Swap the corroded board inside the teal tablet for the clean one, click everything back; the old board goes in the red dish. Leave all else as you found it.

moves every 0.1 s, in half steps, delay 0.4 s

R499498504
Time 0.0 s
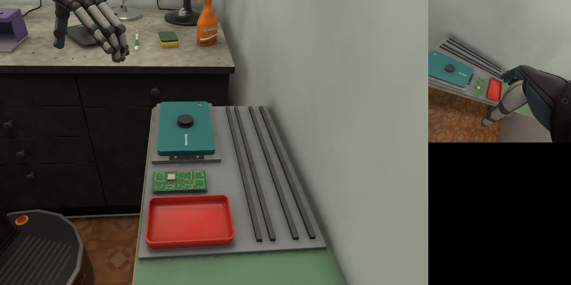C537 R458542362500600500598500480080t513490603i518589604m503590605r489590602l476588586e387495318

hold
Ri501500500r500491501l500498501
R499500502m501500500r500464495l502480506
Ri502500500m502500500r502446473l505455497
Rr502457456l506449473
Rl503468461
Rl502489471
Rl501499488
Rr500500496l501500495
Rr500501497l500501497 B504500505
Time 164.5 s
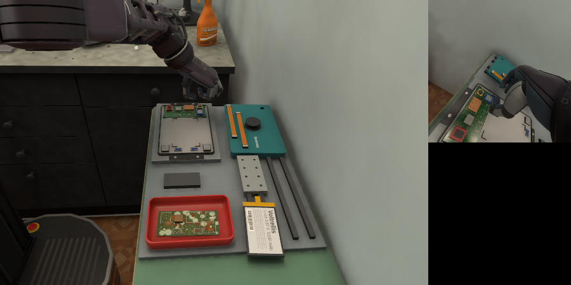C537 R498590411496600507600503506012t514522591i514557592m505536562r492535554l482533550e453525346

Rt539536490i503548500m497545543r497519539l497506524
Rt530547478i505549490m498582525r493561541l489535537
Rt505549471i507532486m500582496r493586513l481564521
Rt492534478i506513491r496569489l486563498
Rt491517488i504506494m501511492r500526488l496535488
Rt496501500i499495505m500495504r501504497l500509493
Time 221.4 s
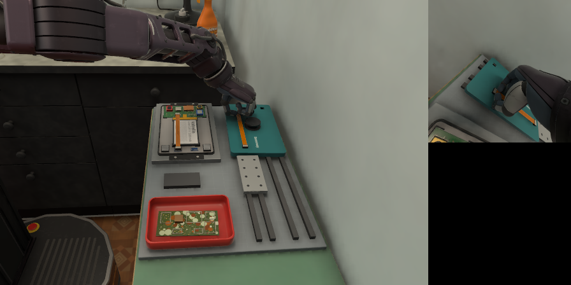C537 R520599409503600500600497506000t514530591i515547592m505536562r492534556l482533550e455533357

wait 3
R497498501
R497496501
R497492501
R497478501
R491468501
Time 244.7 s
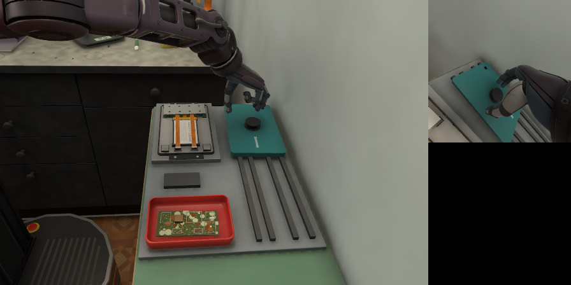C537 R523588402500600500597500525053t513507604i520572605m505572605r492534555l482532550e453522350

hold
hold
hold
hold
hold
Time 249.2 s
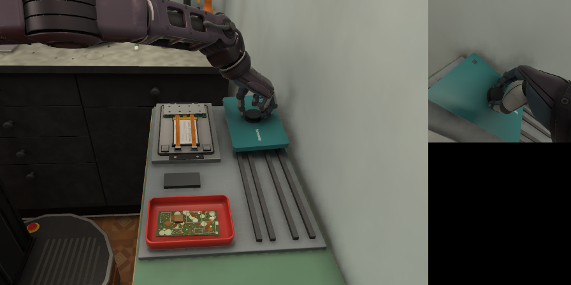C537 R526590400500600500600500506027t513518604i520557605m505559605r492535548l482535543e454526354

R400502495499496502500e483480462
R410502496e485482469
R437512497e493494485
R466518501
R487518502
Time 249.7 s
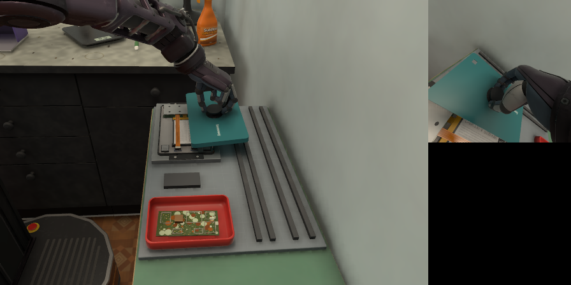C537 R503588398501600500600499508027t513518604i520557605m505559605r492535548l482535543e450516341

R495510502
hold
R497500501
hold
hold
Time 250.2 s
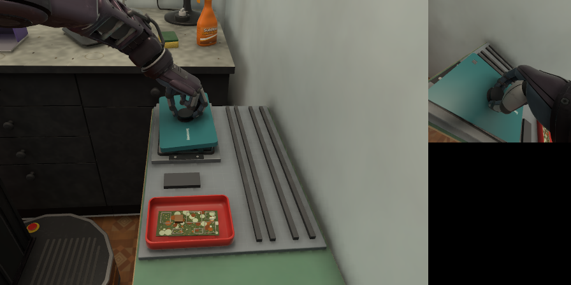C537 R489590397500600500600500509027t513518604i520557605m505559605r492535548l482535543e448515338

Rt502519495m499491497r500501499
hold
hold
R497500503497502503500
R499502504495504507500
R500504506492504510500
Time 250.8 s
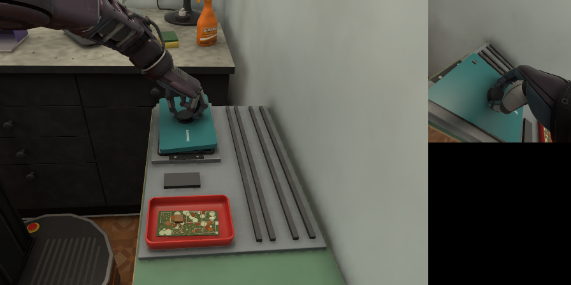C537 R489591397500600500600500510027t513518604i520557605m505559605r492536547l482535543e448515338

R500506506492506510500
R499510504
R497510501
R498508499
R497504501
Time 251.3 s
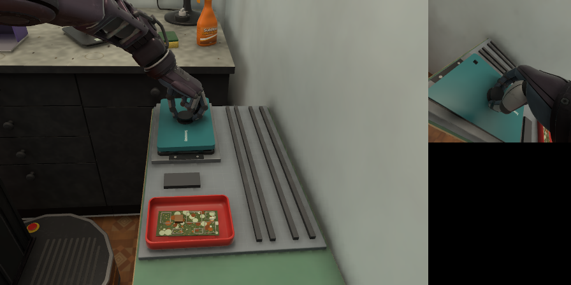C537 R489592398495600496600506507027t513518604i520557605m505559605r492536547l482535543e449515340

hold
hold
hold
hold
hold
R497500501500496500500
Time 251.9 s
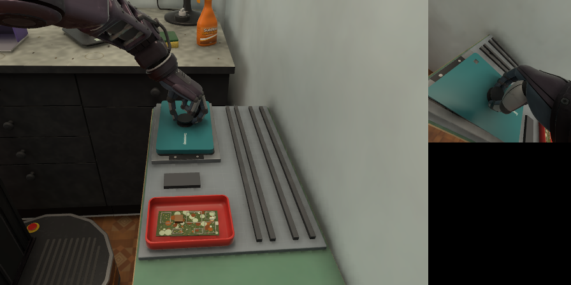C537 R489594398493600495600507505027t513518604i520557605m505558605r492536547l482535543e450516342

R496500501500494500500
R496500501500494500500t500519495m500491498
R497500501
hold
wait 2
R497500501500498500500
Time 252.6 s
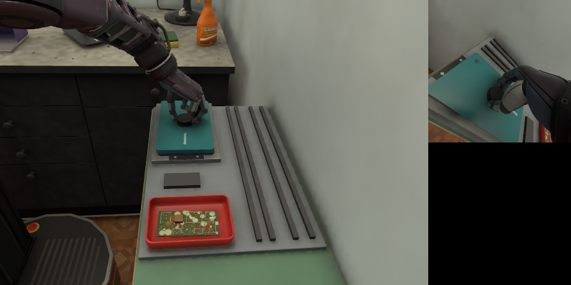C537 R489594398493600495599507508027t514518604i520557605m505558605r492536547l482535543e449516341

hold
R497500501500498500500
hold
hold
Rt498518495
hold
hold
R497500503500496500500
R497500503500494500500
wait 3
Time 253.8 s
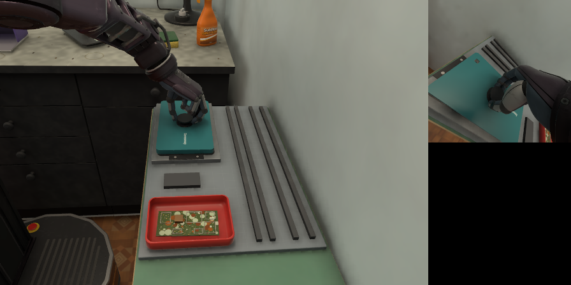C537 R489594398493600495599507510027t513518604i520558605m504558605r492536547l482535543e449516341

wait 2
Rt499509498i500496499m501496499
Rt501500500i500499500m500499500
Rt500498500i500502500m500502500
Rt500496500i500504500m500505500
Rt499490500i500511500m500512500r500500501l500500501
Rt499489500i500512500m500515500r500497503l500499503
Rt500493500m501510500r500498505
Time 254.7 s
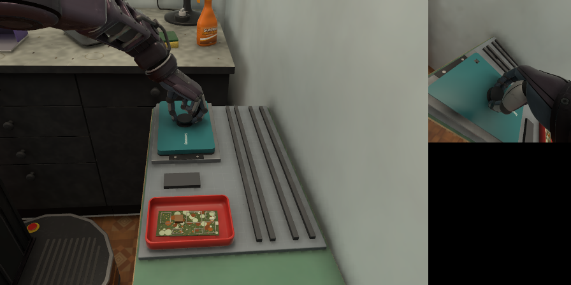C537 R489594398493600495599507512028t513517604i520558605m505559605r492536547l482535543e449516340

Rt500498500m501503500r500499503l501498504
Rr500500502l500500503
Rr500500502
Rl500500501
Rr500500502l500500501
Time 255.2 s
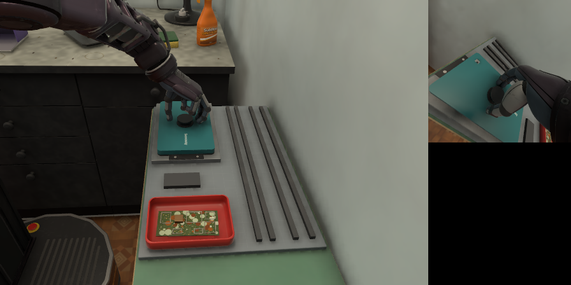C537 R489594398493600495599507512053t513506604i520571605m505573605r492534550l482534545e449516340

hold
Rr500500502
Rl501499501
R497496501
R497482501
R499468502
R499462502
R497466501
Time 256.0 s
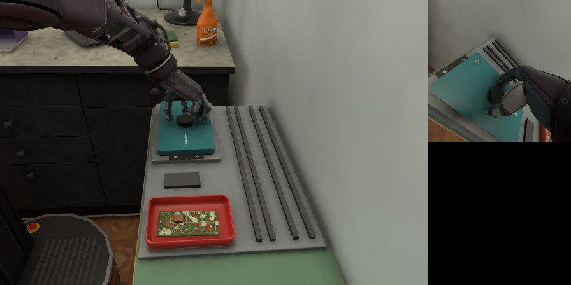C537 R489594398493600495599507512053t513507605i520572605m505573605r492534554l481534549e449516340

R497478501
hold
hold
hold
Rt504502501i500503500
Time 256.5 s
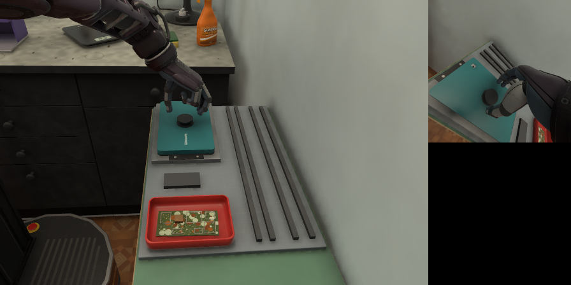C537 R489588398493600495599507512053t513507605i520572605m505573605r492534555l482533550e448512339

Rt526516499i501514498m500509501r500499506l500500501
Rt543536489i502532490m500527499r499505527l500500512
Rt542554473i502539481m499545489r495539545l494518534
Rt516561462i501532480m498541484r495583524l485553531
Rt491550466i500516487r496577503l484566510
Rt487528480i500508493m499510492r495546485l487550490
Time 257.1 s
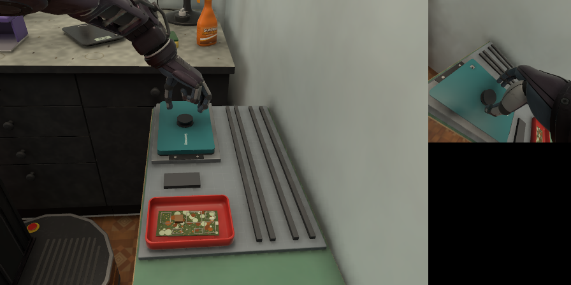C537 R489587398493600495599507512053t520510606i520576605m505574605r492533556l482533550e448512339

Rt494509493i499500500m500502498
Rt498495505i495482515m499483510r499495503l498504497
Rt494482511i492454525m499443513r501464514l501487508
Rt484471511i493432519m501419486r504428498l510450508
Rt474463502i497443508m502434464r506429467l515438486
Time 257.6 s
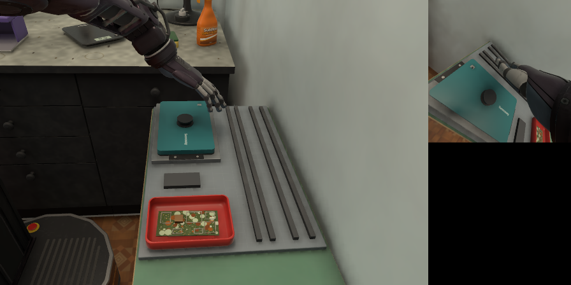C537 R489587398493600495599507512025t552584564i522619584m504624591r487614590l466594579e448512339

Rt475468494i500467499m503469464r505456459l513452466
Rm501493482r502488472l509481468
Ri500496499m500498494r500498491
Rm500500495r500500495l501500495
R497498501499500497500t498498499i501495499r500500496
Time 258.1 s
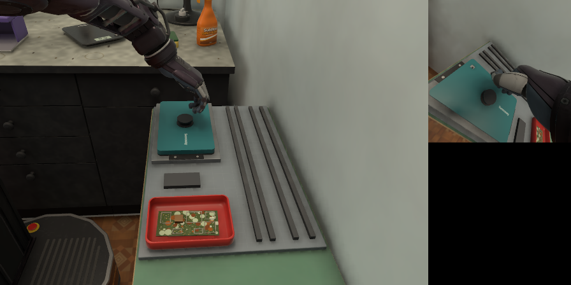C537 R489587398493600495599507512000t536559574i513556608m504544584r489546587l472551583e448512339

R496498501501500492500m500500498
R492498497504502482500
R489500494507504473500
R489508494510502472500
R491520497508502477500
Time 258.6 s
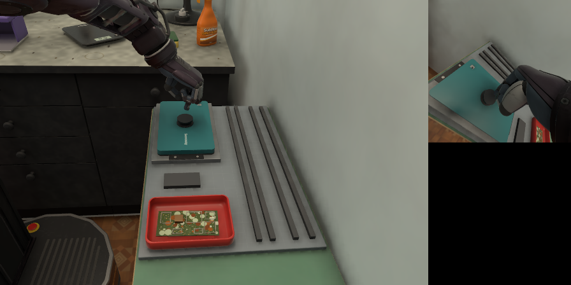C537 R489587398493600495599507512000t519538568i514544606m505537563r491533558l481532551e448512339

R494530500505502487500
R497530501
R498528499501500498500
R498524499
R496526499
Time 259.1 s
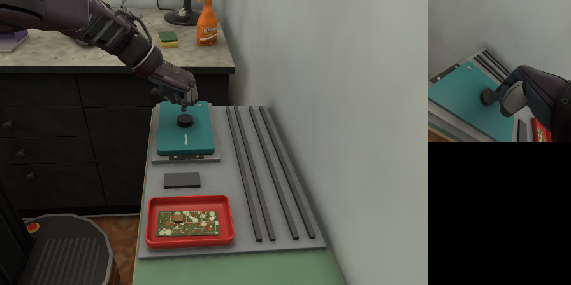C537 R488588396513599500599487510000t517537567i515540605m505536562r491533556l482533550e447516335

R498528499
hold
hold
hold
R498510499
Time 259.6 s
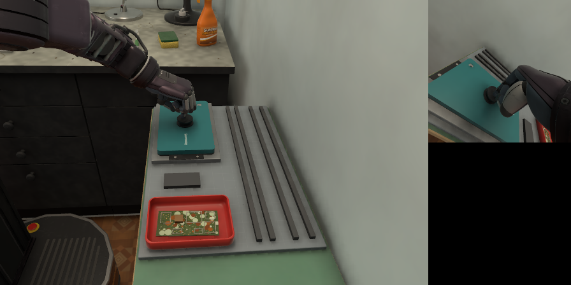C537 R488592396517599502598483510000t517537567i515540604m505536562r491533556l482533550e448520334

R498494499e497482503
R498468499
R494442500
R485430501
R480430502
R478434501e478452490
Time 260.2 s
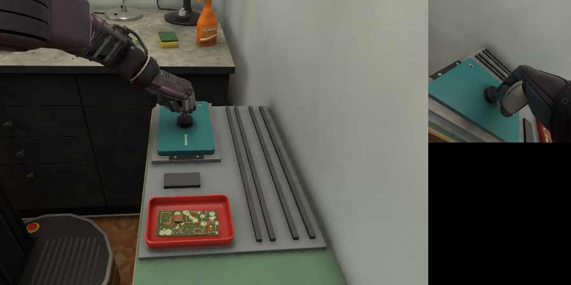C537 R488592396516599502598484510000t517537567i515540605m505536562r491533556l482533550e448519334

R477438500
R478450501
R483462500
R491480501
R495492502
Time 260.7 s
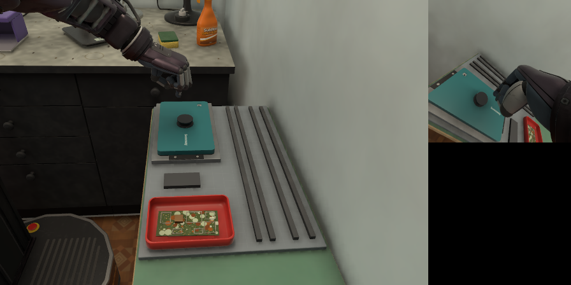C537 R485577396515599501598485510000t517537567i515540605m505536562r491533556l482533550e444509332

hold
hold
hold
Rt500500502i499503501
Rt499499515i499515504m500501510
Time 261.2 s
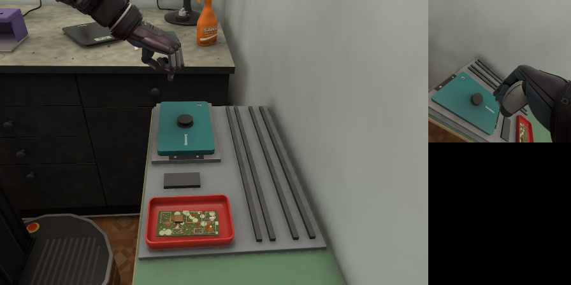C537 R482568396515599501598485510000t517537567i515540605m505536562r491533556l482533550e441503330

Rt497484532i500532503m499510528
Rt496464534i502539500m499535540
Rt496456521i505533498m500547531
Rt498468506i505522496m501541514l501500500
Rt499483498i504511497m501524502
hold
Rt500497499
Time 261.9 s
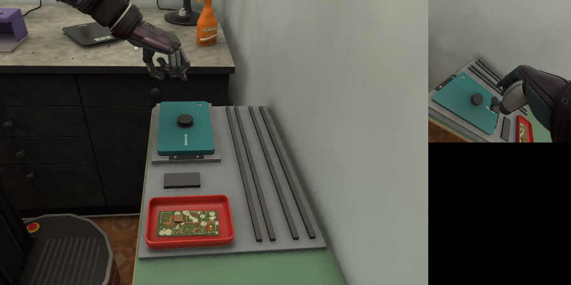C537 R482569396515599501598485510037t514515603i515574608m504555599r491533556l482533550e441503330

hold
hold
hold
hold
hold
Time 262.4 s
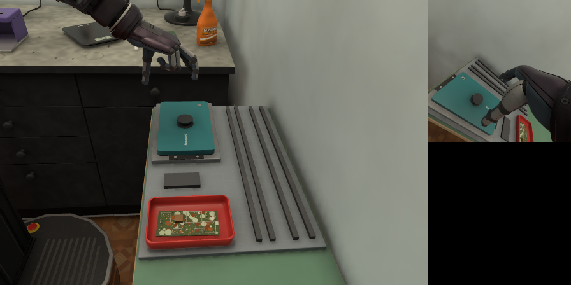C537 R482569396515599501598485510080t512490603i520589604m505589605r491533556l482533550e441503330

hold
hold
hold
hold
hold
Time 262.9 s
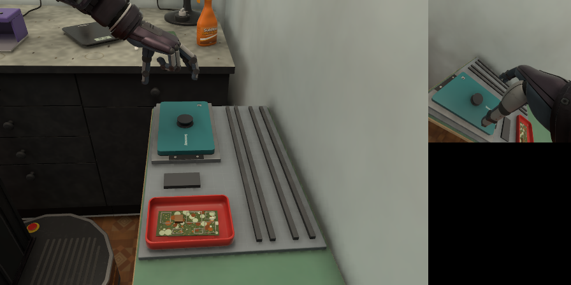C537 R482569396515599501598485510080t512490603i520589604m505589605r491533556l482533550e441503330

hold
hold
hold
hold
hold
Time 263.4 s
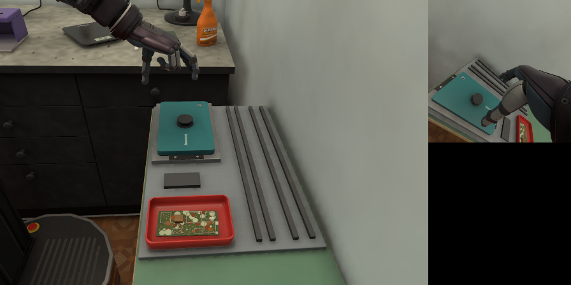C537 R482569396515599501598485510080t512490603i520589604m505589605r491533556l482533550e441503330

done
